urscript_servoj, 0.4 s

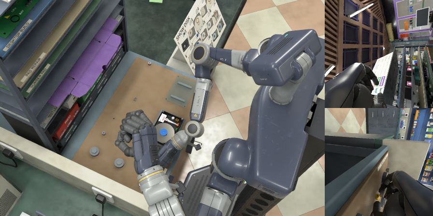R joints 8 55 -122 91 -24 -42 31, 380 151 893, 78 17 -61, -21 98 0, 11, tips 18 29 107, 18 65 108, 6 44 74, -10 40 66, -21 39 60. L joints 89 86 -19 96 131 -64 -62, 367 335 1563, 95 -20 -24, 2 80 -60, 10, tips 17 -29 106, 18 -65 107, 6 -43 74, -10 -40 66, -21 -39 60. Torso joints 692. Base. Camera 129 654 2359, 18 -45 -88, -91 -42 3
servoj([0.1330, 0.9534, -2.1287, 1.5827, -0.4221, -0.7351, 0.5411]) # right
rq_move(226) # right
set_thumb([0.018, 0.029, 0.107]) # right
set_index([0.018, 0.065, 0.108]) # right
set_middle([0.006, 0.044, 0.074]) # right
set_ring([-0.010, 0.040, 0.066]) # right
set_little([-0.021, 0.039, 0.060]) # right
servoj([1.5516, 1.5090, -0.3304, 1.6742, 2.2909, -1.1231, -1.0783]) # left
rq_move(229) # left
set_thumb([0.017, -0.029, 0.106]) # left
set_index([0.018, -0.065, 0.107]) # left
set_middle([0.006, -0.043, 0.074]) # left
set_ring([-0.010, -0.040, 0.066]) # left
set_little([-0.021, -0.039, 0.060]) # left
set_torso([0.692])
set_base([0.000, 0.000, 0.0000])

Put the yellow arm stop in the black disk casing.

servoj([0.1330, 0.9444, -2.1293, 1.5711, -0.4339, -0.7289, 0.5459]) # right
rq_move(236) # right
set_thumb([0.017, 0.033, 0.106]) # right
set_index([0.018, 0.061, 0.108]) # right
set_middle([0.006, 0.044, 0.073]) # right
set_little([-0.021, 0.039, 0.059]) # right
set_index([0.017, -0.064, 0.107]) # left
set_little([-0.021, -0.039, 0.059]) # left
set_base([0.000, 0.000, 0.0002])
